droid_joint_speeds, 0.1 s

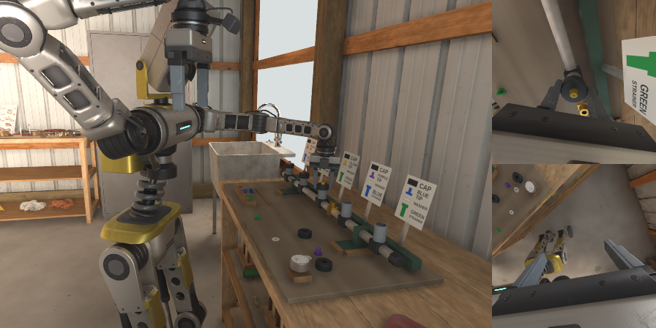R joints 17 137 17 109 -34 103 -154, 256 -312 467, 0 0 -100, 0 -100 0, 110. L joints 83 48 -85 72 85 -88 108, 533 335 133, 0 0 -100, 100 -9 0, 45. Torso joints 474. Base. Camera 482 -897 499, -19 95 -23, 98 21 2

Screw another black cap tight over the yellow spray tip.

[0.03, -0.03, -0.02, 0.06, -0.01, -0.03, 0.02, 0.00, -0.07, 0.02, 0.08, 0.02, -0.05, 0.00, -1.99, 0.68, 0.015, 0.000, 0.000, 0.00]
